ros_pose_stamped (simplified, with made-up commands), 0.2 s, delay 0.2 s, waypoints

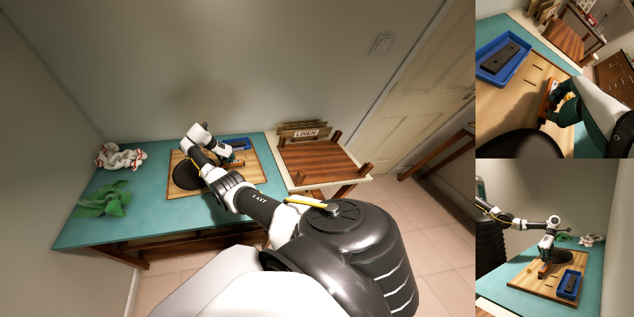R 533 -346 874, 0 0 -100, -55 -84 0, 20, tips 14 29 124, 24 63 125, 6 64 124, -10 43 56, -22 42 51. Base. Head -38 47. Camera 63 -52 1493, 53 -42 -74, -62 -79 1
pose: {position: {x: 0.5325, y: -0.3457, z: 0.8743}, orientation: {x: -0.958, y: 0.286, z: 0.000, w: 0.001}}
gripper: {position: 0.0197}
thumb: {thumb_x: 0.0144, thumb_y: 0.0288, thumb_z: 0.1242}
index: {index_x: 0.0236, index_y: 0.0634, index_z: 0.1251}
middle: {middle_x: 0.0063, middle_y: 0.0636, middle_z: 0.1237}
ring: {ring_x: -0.0102, ring_y: 0.0428, ring_z: 0.0559}
little: {little_x: -0.0220, little_y: 0.0420, little_z: 0.0508}
base: {forward: 0.0000, left: 0.0000, turn_left: 0.000}
head: {pan: -0.667, tilt: 0.817}

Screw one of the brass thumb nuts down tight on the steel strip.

pose: {position: {x: 0.5326, y: -0.3461, z: 0.8768}, orientation: {x: -1.000, y: -0.029, z: -0.001, w: 0.000}}
gripper: {position: 0.0299}
thumb: {thumb_x: 0.0143, thumb_y: 0.0244, thumb_z: 0.1243}
index: {index_x: 0.0236, index_y: 0.0685, index_z: 0.1250}
middle: {middle_x: 0.0063, middle_y: 0.0689, middle_z: 0.1247}
ring: {ring_x: -0.0102, ring_y: 0.0418, ring_z: 0.0589}
little: {little_x: -0.0220, little_y: 0.0410, little_z: 0.0532}
base: {forward: -0.0002, left: -0.0003, turn_left: 0.000}
head: {pan: -0.665, tilt: 0.816}
